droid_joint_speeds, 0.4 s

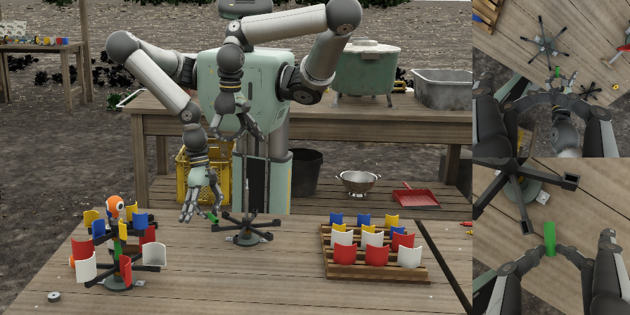R joints 114 6 -129 123 -35 -13 -129, 400 49 890, 16 29 -94, 85 -53 -2, 13, tips 0 -17 144, 23 85 142, 0 13 146, -23 85 142. L joints 140 31 -113 123 -70 38 -37, 413 127 1133, 0 0 -100, 80 -60 0, 0, tips 0 10 128, 23 -91 138, 0 -4 130, -23 -94 136. Torso joints 738. Base. Camera 1668 764 1550, -85 -42 -31, -44 90 1

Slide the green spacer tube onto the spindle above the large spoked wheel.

[0.08, 0.46, 0.14, 0.04, -0.05, 0.36, 1.16, 1.00, 0.000, 0.004, -0.001, 0.000, 0.000, 0.000, 0.000, 0.000, 0.000, 0.000, 0.000, 0.000, 0.00, 0.00, 0.00, 0.00, 0.00, 0.00, 0.00, 1.00, 0.000, 0.000, 0.000, 0.000, 0.000, 0.000, 0.000, 0.000, 0.000, 0.000, 0.000, 0.000, 0.000, 0.000, 0.000, 0.000]
